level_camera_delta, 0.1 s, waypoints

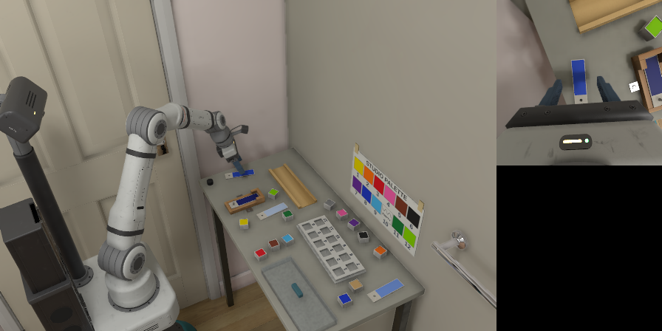R -114 1172 1464, 34 94 6, 17 1 -99, 68. Base. Camera 2022, -4 63 78, 100 7 0

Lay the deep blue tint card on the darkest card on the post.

R500517501499500500472 B500500500
